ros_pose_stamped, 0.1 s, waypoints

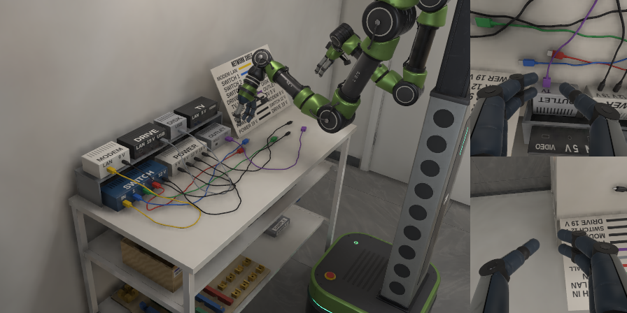R 497 -277 970, 44 0 -90, -1 100 0, 25, tips 0 -21 146, 12 20 146, -12 21 147. L 561 239 911, 14 0 -99, 0 100 0, 29, tips 0 23 146, 12 -23 147, -12 -23 147. Base. Camera -381 1652 1764, 49 -71 -51, -81 -58 3
right_pose: {position: {x: 0.4968, y: -0.2775, z: 0.9703}, orientation: {x: -0.003, y: 0.974, z: -0.001, w: 0.228}}
right_gripper: {position: 0.0247}
right_thumb: {thumb_x: 0.0000, thumb_y: -0.0213, thumb_z: 0.1456}
right_index: {index_x: 0.0115, index_y: 0.0205, index_z: 0.1465}
right_middle: {middle_x: -0.0115, middle_y: 0.0205, middle_z: 0.1467}
left_pose: {position: {x: 0.5605, y: 0.2394, z: 0.9113}, orientation: {x: 0.002, y: 0.998, z: 0.000, w: 0.069}}
left_gripper: {position: 0.0291}
left_thumb: {thumb_x: 0.0000, thumb_y: 0.0235, thumb_z: 0.1457}
left_index: {index_x: 0.0115, index_y: -0.0226, index_z: 0.1466}
left_middle: {middle_x: -0.0115, middle_y: -0.0229, middle_z: 0.1470}
base: {forward: 0.0000, left: 0.0000, turn_left: 0.000}

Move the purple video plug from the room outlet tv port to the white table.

right_pose: {position: {x: 0.4973, y: -0.2775, z: 0.9701}, orientation: {x: -0.004, y: 0.975, z: 0.000, w: 0.224}}
right_gripper: {position: 0.0249}
right_thumb: {thumb_x: 0.0000, thumb_y: -0.0210, thumb_z: 0.1457}
right_index: {index_x: 0.0115, index_y: 0.0214, index_z: 0.1464}
right_middle: {middle_x: -0.0115, middle_y: 0.0203, middle_z: 0.1467}
left_pose: {position: {x: 0.6142, y: 0.2434, z: 0.8413}, orientation: {x: -0.002, y: 0.999, z: -0.001, w: 0.041}}
left_gripper: {position: 0.0277}
left_thumb: {thumb_x: 0.0000, thumb_y: 0.0228, thumb_z: 0.1450}
left_index: {index_x: 0.0115, index_y: -0.0228, index_z: 0.1466}
left_middle: {middle_x: -0.0115, middle_y: -0.0228, middle_z: 0.1470}
base: {forward: 0.0000, left: -0.0007, turn_left: 0.000}
